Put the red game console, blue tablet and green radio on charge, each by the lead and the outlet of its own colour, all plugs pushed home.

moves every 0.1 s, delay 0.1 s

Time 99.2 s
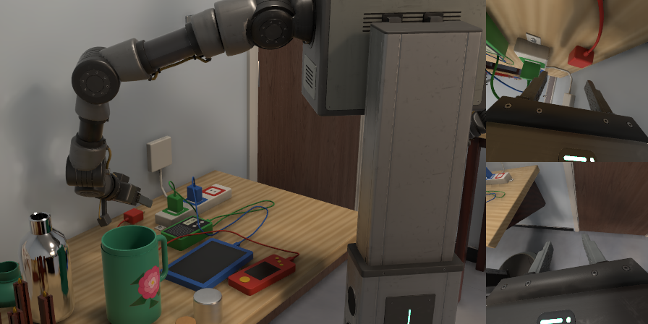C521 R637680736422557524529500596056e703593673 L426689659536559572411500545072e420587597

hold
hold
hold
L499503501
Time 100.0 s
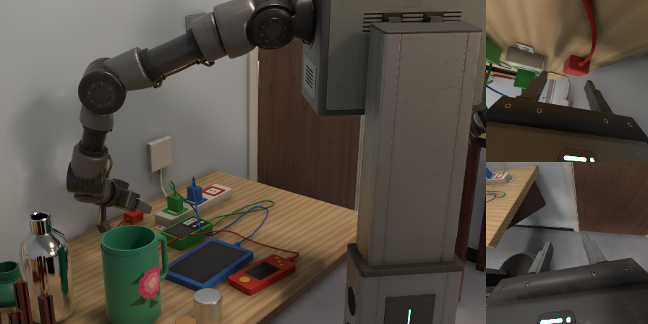C521 R637680736422557524529500596056e703593673 L425695660538559572411500546072e424596599

L499515501
L500510500
L500506499
hold
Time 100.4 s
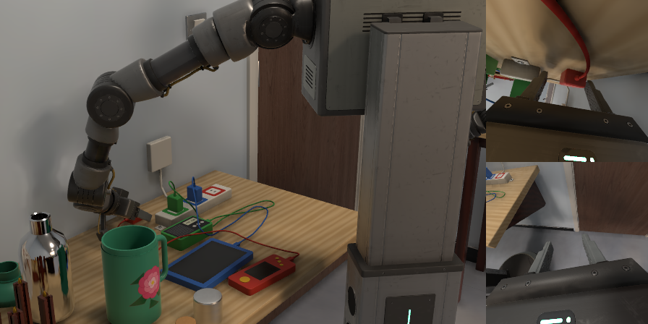C521 R637680736422557524529500596056e703593673 L425700660538559571412500547072e426601600

L500501500
hold
L500500500500500500460
L500500500500500500460
L500500500500500500460
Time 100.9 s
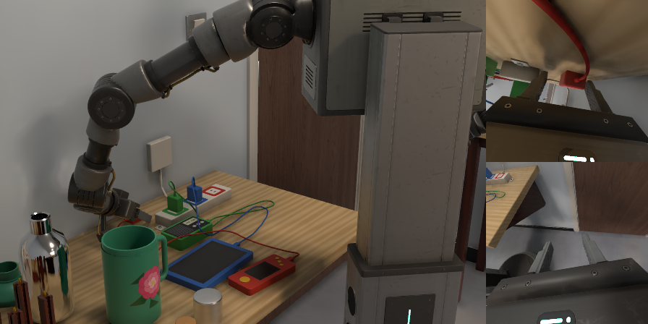C521 R637680736422557524529500596056e703593673 L425700660538559571411500547067e427602600

L501500500500500500460
L501500500500500500460
L500500500500500500461
hold
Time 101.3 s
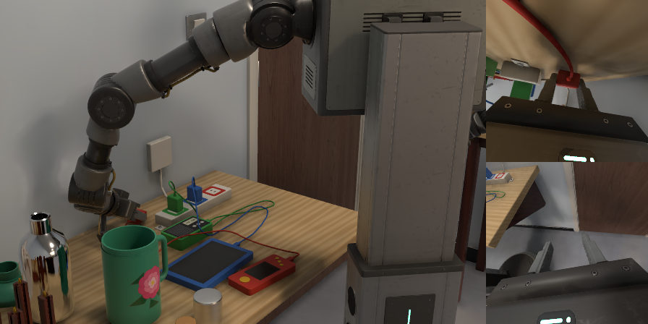C521 R637680736422557524529500596056e703593673 L425700660538559572411500546037e427602600

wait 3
L500495500
L501488500
L501476499498500502500
L502466497496500503500
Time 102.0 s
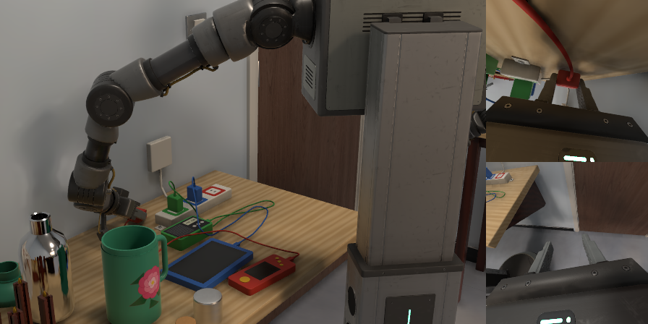C521 R637680736422557524529500596056e703593673 L425697661537559572411500546037e424595599

L503456495493500506500
L506450493489501508500
L513447491486501509500
L520450489484501510500
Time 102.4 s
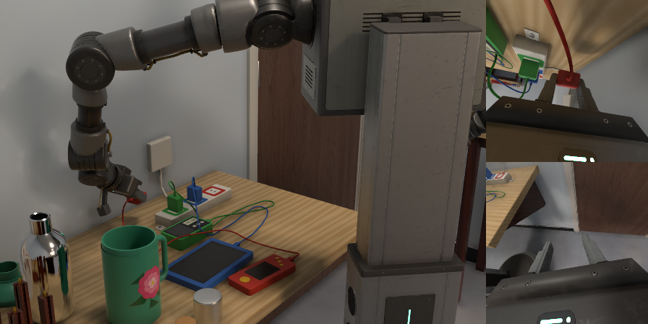C521 R637680736422557524529500596056e703593673 L426683659532568566411497546037e417575595

L528453489483502511500
L533459489483502511500
L540468490483502511500
L546476492484502511500
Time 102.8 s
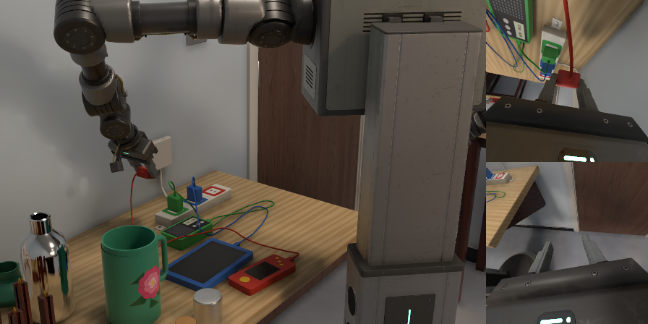C521 R637680736422557524529500596056e703593673 L436665655522584549412495548037e417555583

L552483495484502510500
L554489497485501509500
L555494502485501510500
L554499507484502510500e507552594
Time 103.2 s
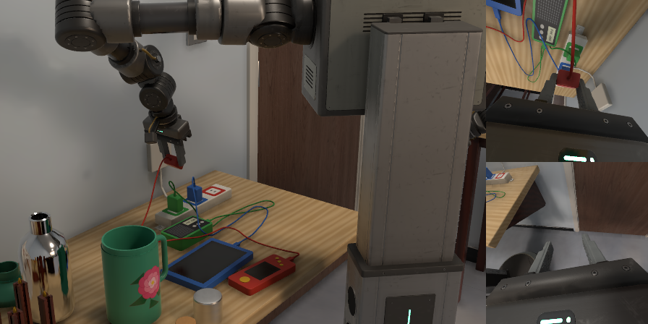C521 R637680736422557524529500596056e703593673 L455657652510595530414493551037e416558588

L550504515484501510500e522545619
L549508522484501511500e539527635
L544512528483501512500e554507632
L537515531482502512500e564492615
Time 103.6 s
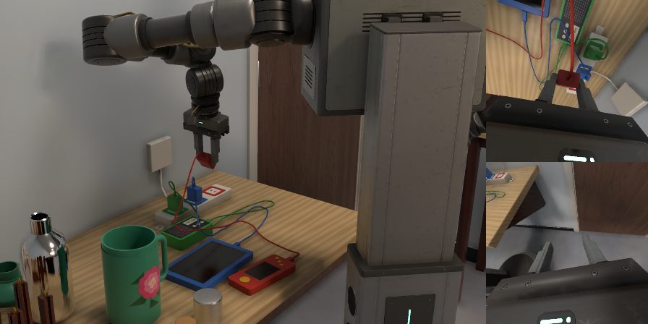C521 R637680736422558524529500596056e703593673 L476658656499599510416494554037e423574629

L528520535482501512500e567487593
L520524537481501512500e569488576
L509526537480501511500e570489562
L499525536479502511500e571491551
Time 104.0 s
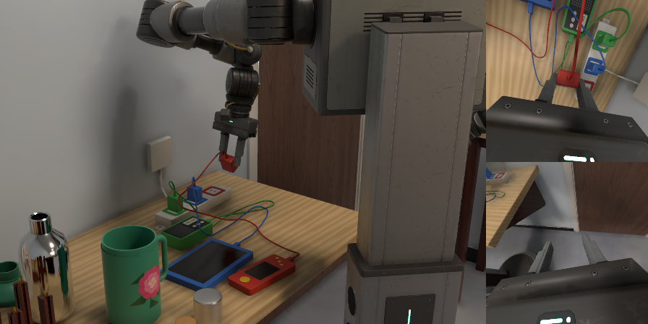C521 R637680736422557524529500596056e703593673 L488666669482597485418494557037e448571668

L488524535479502511500e570501540
L481522533481501511500e567515529
L477521530487501507500e552522517
L475520526493501504500
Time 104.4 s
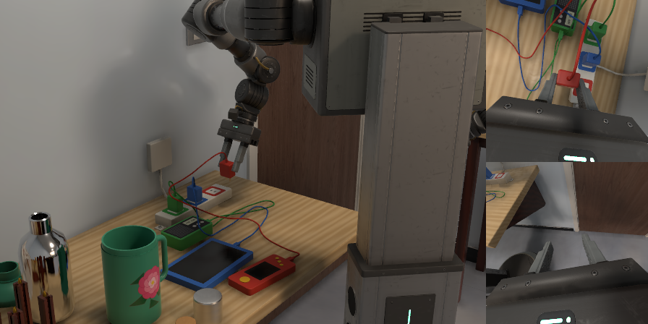C521 R637680736422557524529500596056e703593673 L484676683468585458420499560037e476572685

L477518520497501502500
L481517514
L489513508
L494509503
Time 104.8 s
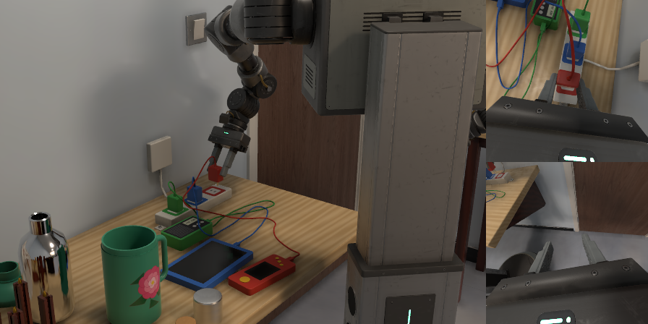C521 R637680736422558524529500596056e703593673 L476683691465581453421501561037e488581686

hold
hold
hold
hold
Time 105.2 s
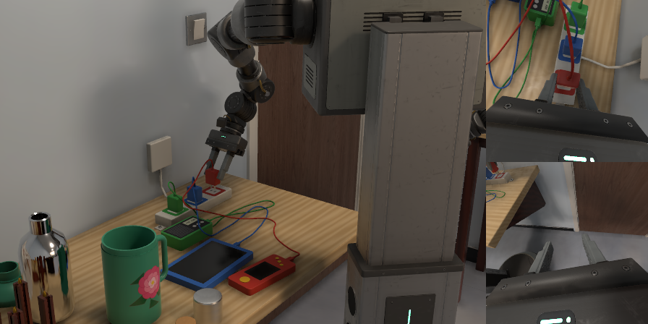C521 R637680736422557524529500596056e703593673 L475685692464581453421500561037e489583686

hold
L500500500
L500501500500499500500
L500502500
L500503500500499501500
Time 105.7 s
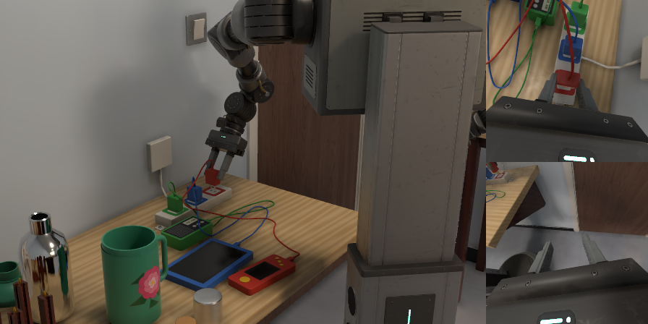C521 R637680736422557524529500596056e703593673 L475686692465581453420500560037e489583686

L500504500
L500504500500499500500
L500504500
L500504500
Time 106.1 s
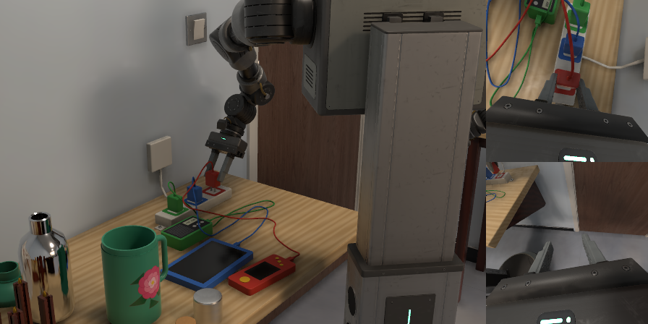C521 R637680736422557524529500596056e703593674 L475687693465581453420500559037e490585686

L500505500
L500505500
L500505500
L500507500
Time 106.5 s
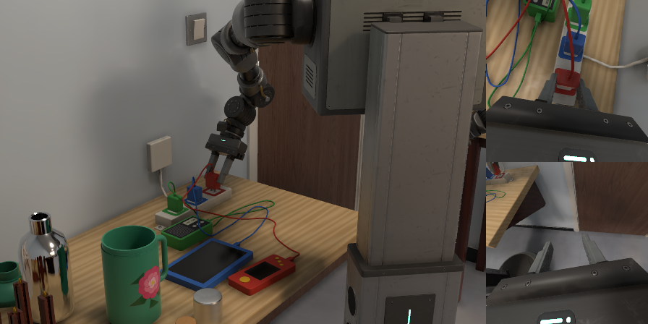C521 R637680736422557524529500596056e703593674 L475688693465581452420500559037e491587685

L500509500
L500510499
L500509500
L500511499
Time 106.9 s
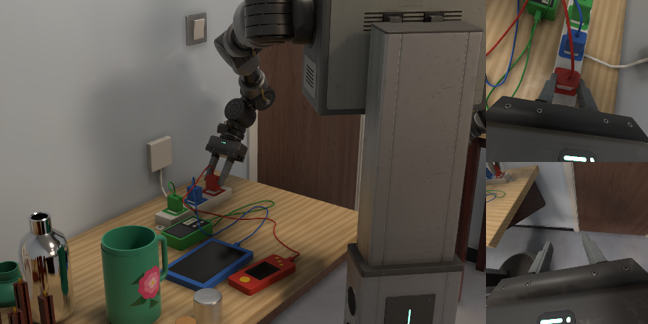C521 R637680736422557524529500596056e703593673 L475690693464580452419500559037e493589685

L500513499
L499513499
L499510499
hold
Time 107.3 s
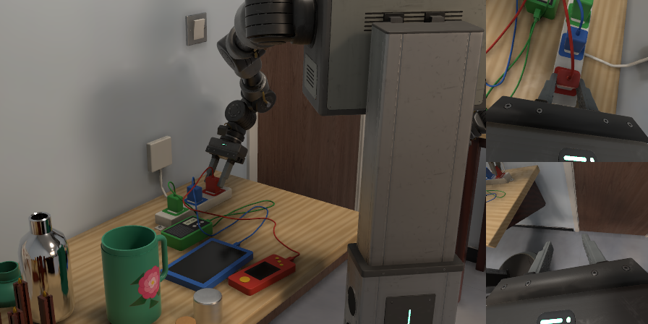C521 R637680736422557524529500596056e703593674 L475691693464580452419500559037e495591685

L500511499
hold
hold
L500507499
